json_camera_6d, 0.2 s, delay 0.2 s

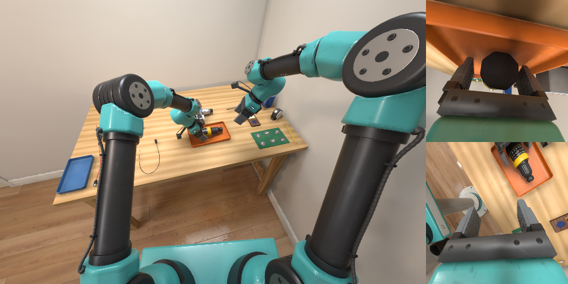R 117 -119 720, -54 56 63, 13 -68 72, 72. L -63 -53 927, 51 44 74, -27 -73 62, 82. Camera 698, 0 -65 -76
{"right": {"position": [0.117, -0.119, 0.720], "rotation": [-0.832, -0.472, -0.291, 0.133, -0.679, 0.722], "gripper": 0.072}, "left": {"position": [-0.063, -0.053, 0.927], "rotation": [-0.818, 0.515, 0.257, -0.266, -0.735, 0.624], "gripper": 0.082}}

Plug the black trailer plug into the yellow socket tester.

{"right": {"position": [0.117, -0.119, 0.720], "rotation": [-0.832, -0.472, -0.291, 0.133, -0.679, 0.722], "gripper": 0.072}, "left": {"position": [-0.072, -0.070, 0.902], "rotation": [-0.818, 0.515, 0.257, -0.266, -0.735, 0.624], "gripper": 0.082}}
